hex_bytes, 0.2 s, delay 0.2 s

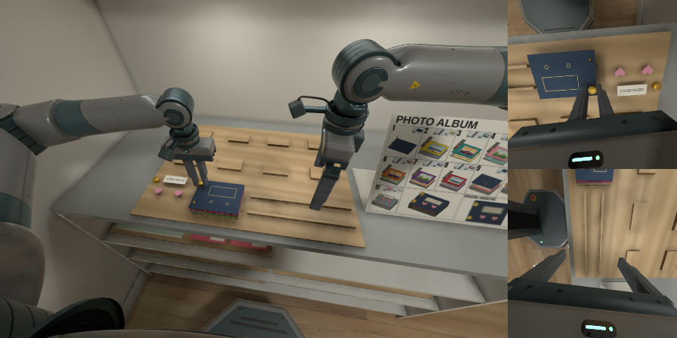R 159 363 293, 0 100 1, 28 -1 96, 128. L -172 472 382, 0 100 0, -100 0 8, 20. Base. Head 9 47. Camera 530, 0 73 68, 100 0 0

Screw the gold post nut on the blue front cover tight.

8008008008008008000008008008007FD801CE2E88800800800800800
